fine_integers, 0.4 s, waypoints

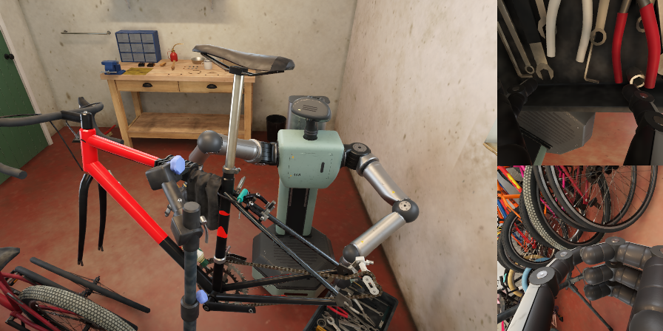R 272 -681 743, 53 -57 -63, -73 8 -68, 0, tips 0 0 145, 23 11 108, 0 11 108, -23 11 108. L 462 162 461, -11 5 -99, 67 -73 -11, 105, tips 0 62 146, 23 -98 133, 0 -60 147, -23 -98 133. Camera 1336 -249 1744, -83 -3 -55, -4 100 1
27237,-68052,74297,-16040,22271,-13068,0,0,-46,14495,2303,1065,10797,0,1123,10816,-2303,1064,10796,46200,16245,46092,-28382,-11132,1251,10452,0,6243,14557,2303,-9835,13290,0,-5978,14691,-2303,-9825,13298

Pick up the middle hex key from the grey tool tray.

27233,-68028,74322,-16041,22267,-13070,0,0,-6,14475,2303,1027,10845,0,1109,10801,-2303,1027,10845,46395,15933,45830,-28566,-10105,700,7831,0,5196,14473,2303,-10222,12922,0,-4230,14389,-2303,-10219,12924
